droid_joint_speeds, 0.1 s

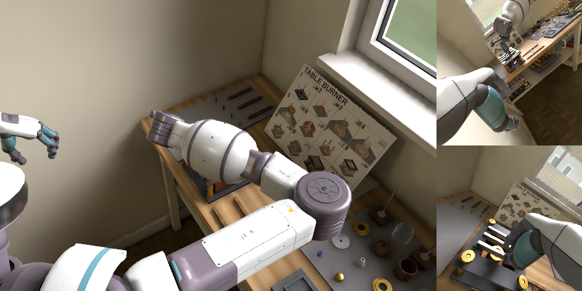R joints 115 56 -94 124 46 -107 116, 676 -294 157, 12 -9 -99, 60 -78 15, 13, tips 21 41 153, 34 74 155, 9 76 154. L joints 121 75 -83 137 97 -60 4, 501 178 255, 1 0 -100, -50 86 -1, 58, tips 21 -19 153, 30 -97 154, 6 -97 155. Torso joints 453. Base. Camera -123 -447 1100, 66 10 -75, 15 -99 0

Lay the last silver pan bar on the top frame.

[0.11, 0.48, 0.08, 0.12, 0.04, 0.47, -0.80, 0.75, -0.004, -0.034, 0.000, 0.000, 0.035, 0.000, 0.000, 0.038, 0.001, 0.00, -0.01, 0.00, -0.01, 0.00, 0.00, 0.00, 0.51, 0.000, 0.000, 0.000, 0.000, 0.000, 0.000, 0.000, 0.000, 0.000, 0.000, 0.000, 0.000, 0.00]
